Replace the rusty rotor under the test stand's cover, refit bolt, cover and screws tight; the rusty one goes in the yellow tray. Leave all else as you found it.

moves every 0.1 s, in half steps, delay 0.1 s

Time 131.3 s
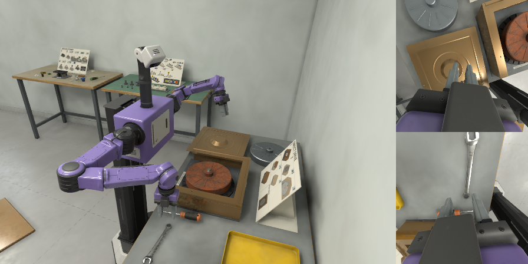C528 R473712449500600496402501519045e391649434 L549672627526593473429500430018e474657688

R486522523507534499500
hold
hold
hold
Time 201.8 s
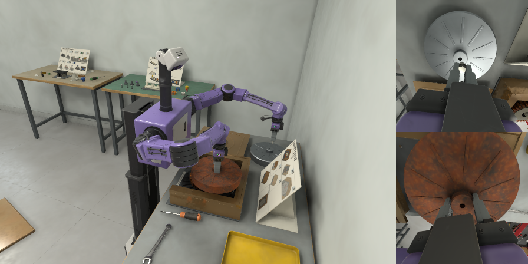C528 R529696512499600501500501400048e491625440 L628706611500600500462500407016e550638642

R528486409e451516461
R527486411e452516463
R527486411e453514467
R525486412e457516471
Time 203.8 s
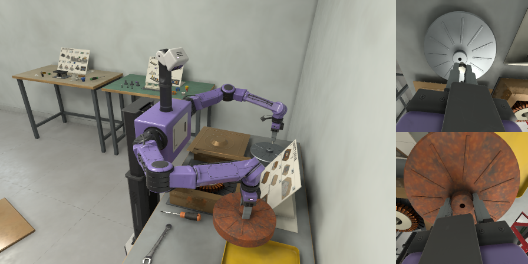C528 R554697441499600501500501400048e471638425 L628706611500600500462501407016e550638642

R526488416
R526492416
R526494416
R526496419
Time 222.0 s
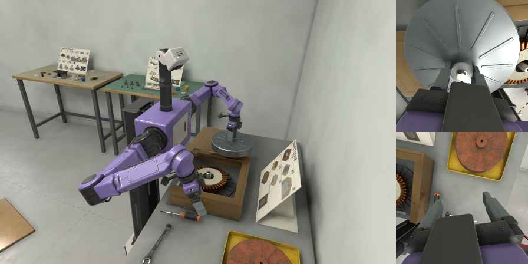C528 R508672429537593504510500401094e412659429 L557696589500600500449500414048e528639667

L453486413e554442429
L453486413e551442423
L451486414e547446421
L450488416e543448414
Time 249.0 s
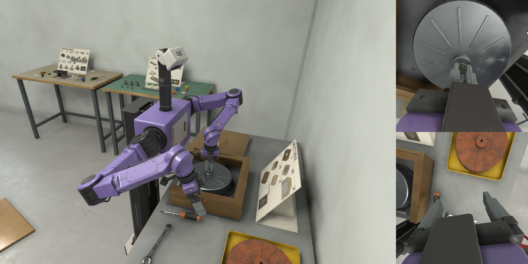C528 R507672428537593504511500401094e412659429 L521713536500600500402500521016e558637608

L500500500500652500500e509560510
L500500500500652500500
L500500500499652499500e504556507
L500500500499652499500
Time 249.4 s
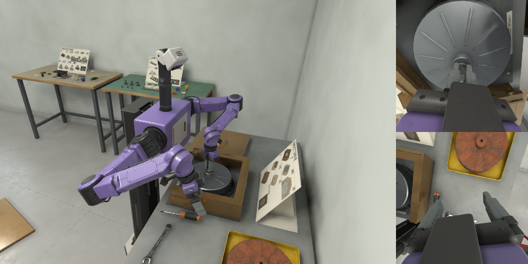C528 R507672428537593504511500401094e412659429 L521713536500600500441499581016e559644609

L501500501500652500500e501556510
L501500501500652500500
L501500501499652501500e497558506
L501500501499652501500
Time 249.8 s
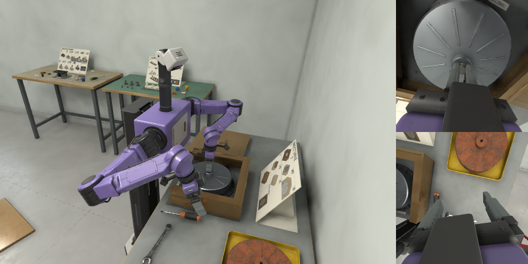C528 R507672428537593504511500401094e412659429 L521713536500600500519500598016e560652610

L501500501500652500500e496554504
L500500500499652499500
L500500500497652500500e491554502
L500500500499652501500e490556501
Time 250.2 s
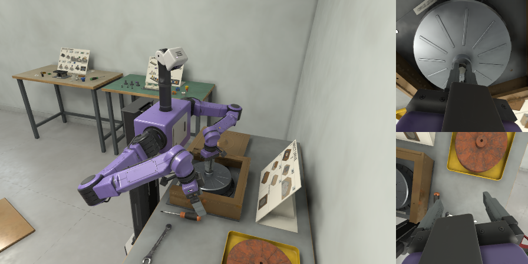C528 R507672428537593504511500401094e412659429 L521713536500600500585500552016e559660611

L501500501500652500500
L501500501500652500500e487556501
L501500501500652500500
L501500501500650500500e483556496
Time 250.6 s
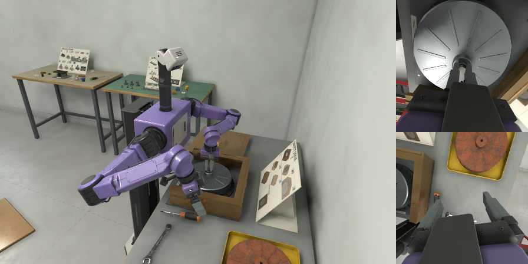C528 R507672428537593504511500401094e412659429 L521713536500600500596500473016e557668611

L501500501500636500500
L501500501500616500500
L501500501500582500500e487534498
L501500501500546500516
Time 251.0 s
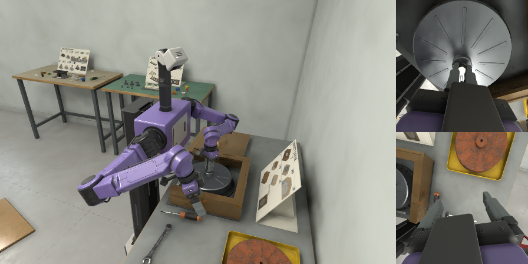C528 R507673428537593504511500401094e412659429 L521713536500600500551500414016e555676610

hold
hold
L499500501500502500500
L499500499500500500500
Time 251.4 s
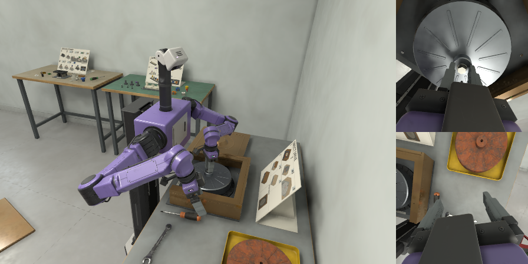C528 R507672428537593504511500401094e412659429 L521713536500600500533500406032e554679610

L499500499500478500500
L500500500500450500500
L500500500500412500500e513468505
L499500501500382500500
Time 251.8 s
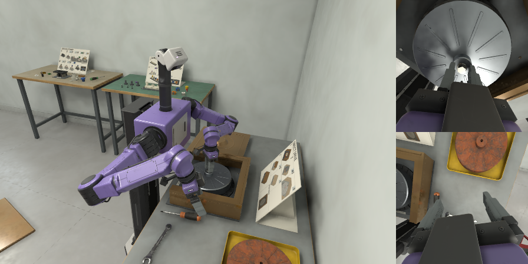C528 R507672428537593504511500401094e412659429 L521713536500600500541500409032e554678610

L500500500499364501500e514454503
L500500500500354500500
L500500500499350501500e513454505
L500498500500348500500
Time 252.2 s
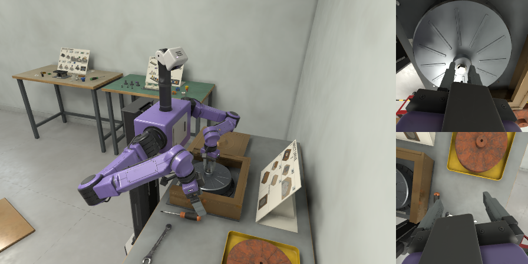C528 R507673428537593504511500401094e412659429 L521713536500600500589500455032e557671611

L500498500500348500500e511452503
L500498500500348500500
L500500500500348500500e507452499
L500500500499348501500
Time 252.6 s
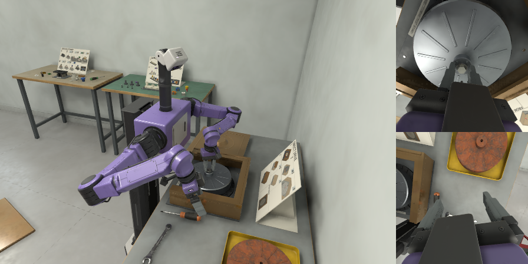C528 R507672428537593504511500401094e412659429 L521713536500600500590500545032e559660611

L500500500499348501500e504452502
L501498501500348500500
L500498500501348501500e502452496
L500498500501348501500
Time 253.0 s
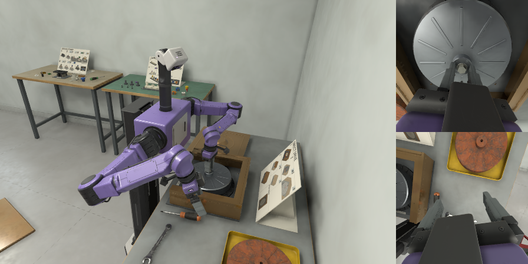C528 R507672428537593504511500401094e412659429 L521713536500600500538500593032e559654611

L500500500500348503500e499452499
L500500500500348500500e497448494
L500500500500348500500
L499500501500348500500e493446490
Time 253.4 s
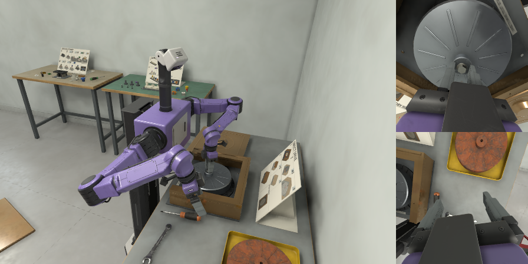C528 R507672428537593504511500401094e412659429 L521713536500600500457500590032e559646610

L500498500501350501500e493450493
L500498500500350503500
L500500500500348503500e489448491
L500500500500348500500e488446490
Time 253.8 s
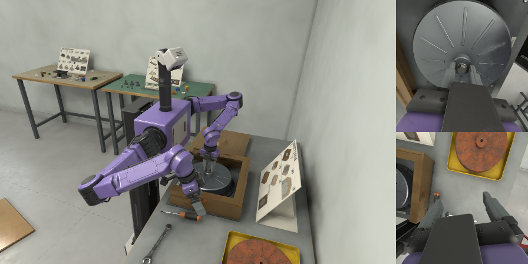C528 R507672428537593504511500401094e412659429 L521713536500600500405500530032e558638608

L500500500500348500500
L500498500500348500500e482446486
L500498500501348501500
L499500501500348503500e478448485
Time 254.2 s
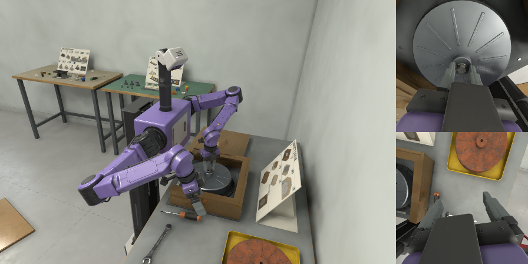C528 R507672428537593504511500401094e412659429 L521713536500600500413500450032e556629606

L500500500499348501500
L500500500500350500500e474444483
L501498501500364500500
L500498500501382501500e475456488
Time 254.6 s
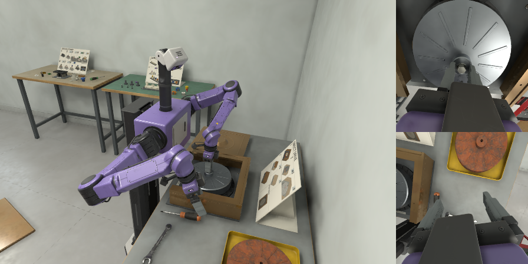C528 R507672428537593504511500401094e412659429 L521713536500600500478500402032e552620604

L500498500500418500500
L500500500
L501500501500480500500
hold
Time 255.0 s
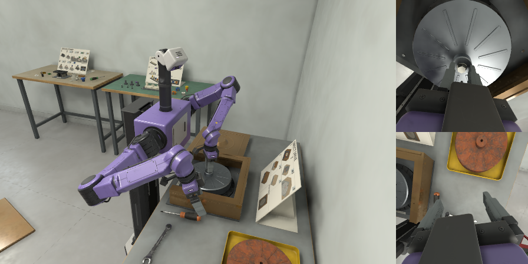C528 R507672428537593504511500401094e412659429 L521713536500600500530500405032e549614602

hold
L500500500
L500500500500500500468
hold
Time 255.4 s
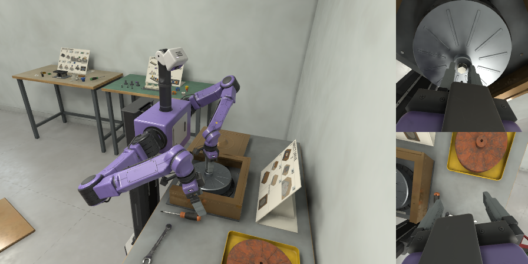C528 R507672428537593504511500401094e412659429 L521713536500600500533500406032e548613602

hold
hold
L500500500500502500500
L500500500500522500500
L500500500500550500500e517524509
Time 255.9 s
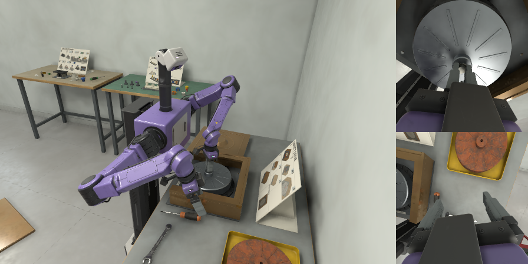C528 R507672428537593504511500401094e412659429 L521713536500600500532500405016e548614602

L500500500500588500500
L500500500500618500500e530550518
L500500500500638500500
L500500500500646500500e529562520
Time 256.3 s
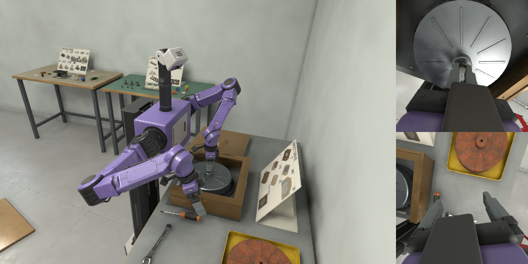C528 R507672428537593504511500401094e412659429 L521713536500600500495500400016e551618603

L500500500499650499500
L500500500499650499500e523562517
L500500500499652499500
L500500500500652500500e519560515
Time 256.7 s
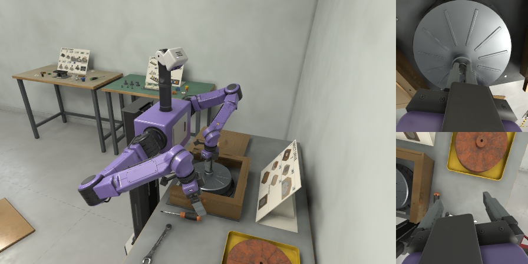C528 R507672428537593504511500401094e412659429 L521713536500600500418500442016e556629607

L500500500500652500500
L500500500500652500500e514560512
L500500500499652499500
L500500500499652499500e509558510
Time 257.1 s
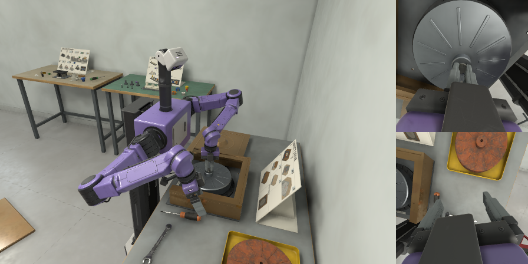C528 R507672428537593504511500401094e412659429 L521713536500600500401500511016e558636608

L500500500499652499500
L500500500500652500500e508556512
L500500500500652500500
L500500500500652500500e505556509
